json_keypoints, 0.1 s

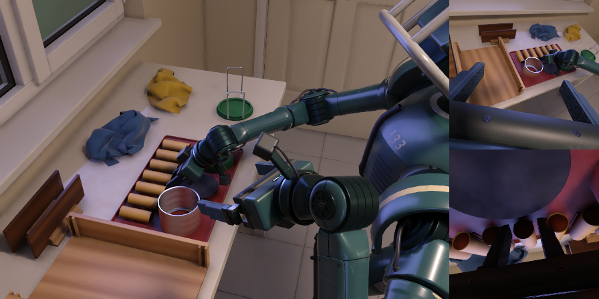R 623 -85 826, 64 3 -77, -6 100 -1, 38. L 347 259 1187, 75 -44 -50, -49 -87 4, 110. Base. Camera 202 749 1669, 25 -74 -62, -95 -32 0
{"right": {"points": [546.1, -89.1, 918.7, 624.3, -114.3, 826.5, 620.9, -56.5, 826.0]}, "left": {"points": [257.3, 311.8, 1247.1, 315.7, 202.4, 1189.9, 378.8, 316.0, 1184.9]}, "base": [0.0, 0.0, 0.000]}

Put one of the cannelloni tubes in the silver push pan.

{"right": {"points": [547.1, -89.7, 916.7, 625.3, -114.9, 824.6, 621.9, -57.1, 824.1]}, "left": {"points": [257.3, 311.8, 1247.2, 315.6, 202.5, 1190.0, 378.7, 316.0, 1185.0]}, "base": [0.0, -0.2, 0.000]}
